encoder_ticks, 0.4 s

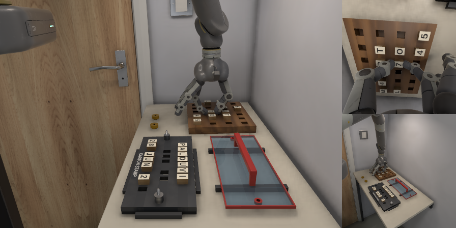R joints -6 62 20 91 -44 38 -134, 603 207 47, 1 0 -100, -98 18 -1, 18, tips 0 -22 175, 30 113 166, 0 19 178, -30 114 166. Torso joints 950. Camera 347 -590 354, 13 92 -36, 99 -16 -4
1978,2751,2275,3087,1547,2481,527,18,0,-22,175,30,113,166,0,19,178,-30,114,166,950

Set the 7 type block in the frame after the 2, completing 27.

1985,2724,2284,3102,1550,2497,519,3,0,-8,170,30,100,173,0,-3,169,-30,101,174,950
